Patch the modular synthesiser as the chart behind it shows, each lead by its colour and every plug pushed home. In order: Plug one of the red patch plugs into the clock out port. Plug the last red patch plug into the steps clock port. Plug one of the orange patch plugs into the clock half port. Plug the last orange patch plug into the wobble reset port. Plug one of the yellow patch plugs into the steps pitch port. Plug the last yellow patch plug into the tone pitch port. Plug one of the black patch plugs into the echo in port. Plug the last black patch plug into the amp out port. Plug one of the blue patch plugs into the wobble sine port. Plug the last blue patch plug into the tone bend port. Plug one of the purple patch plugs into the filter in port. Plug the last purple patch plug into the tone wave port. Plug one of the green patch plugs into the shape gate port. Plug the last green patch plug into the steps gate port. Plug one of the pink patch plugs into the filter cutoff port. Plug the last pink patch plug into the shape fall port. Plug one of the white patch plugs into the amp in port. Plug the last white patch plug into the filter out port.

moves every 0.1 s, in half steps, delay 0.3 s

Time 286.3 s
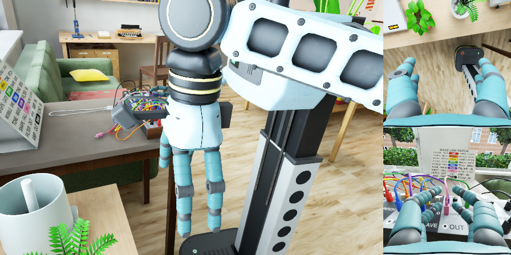C527 R463605539412497453453493588017t518483631i519517631m481517631r481482631e560561531 L503557319500600500473500596112t519566631i519434631m481434631r481566631e576517302

R452422414525548499500e555514414
R438446402519544488500e526520437
R430466394519536477500
R422476390520526467500
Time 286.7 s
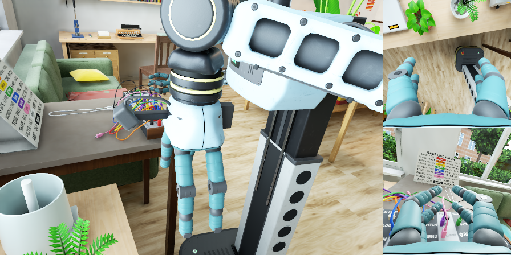C527 R460588531403498478479474594017t518483631i519517631m481517631r481483631e577558519 L504557319500600500473500596112t519566631i519434631m481434631r481566631e576517302

R419484387525514458500
R419492384531502452500
R421502383535488445500
R424512383539478441500
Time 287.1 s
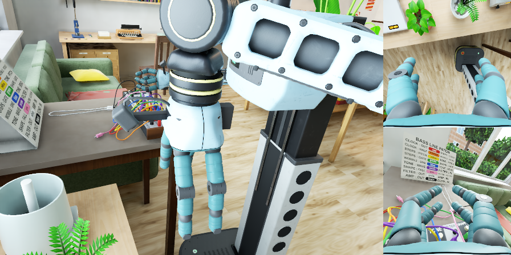C527 R448582514401513498493464593017t518483631i519517631m481517631r481483631e579561514 L503558319500600500473500596112t519566631i519434631m481434631r481566631e576517302

R431522392539472438500
R437528406537468439500
R445536424533470438500
R448542438529472437500m500501500
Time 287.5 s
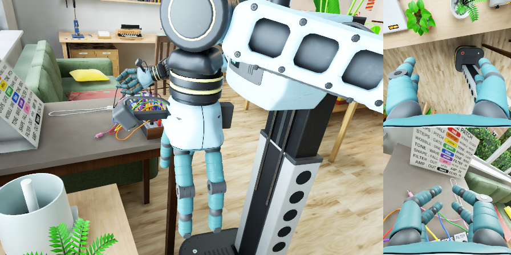C527 R434583494409542498475451584017t518483631i519517631m481517631r481483631e552559537 L503557319500600500473500596112t519566631i519434631m481434631r481566631e576517302

R456550451523474434500
R461558453514474432500
R469562457509476432500
R473562464505480430500
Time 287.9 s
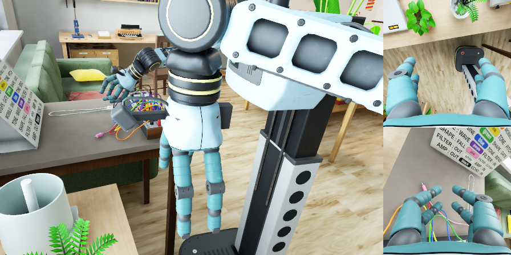C527 R425591481431572496445451568017t518483631i519517631m481517631r481483631e516551542 L503558319500600500473500596112t519566631i519434631m481434631r481566631e576517302

R478558471502486431500
R479554475500490432500
R482550478498494446500
R487548482499498466500
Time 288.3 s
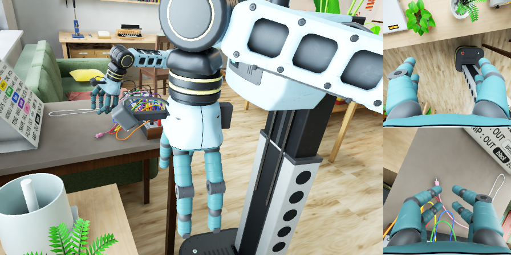C527 R420602475465593495422474557017t518483631i519517631m481517631r481483631e499557529 L503558319500600500473500596112t519566631i519434631m481434631r481566631e576517302

R492536488498500485500
hold
hold
hold
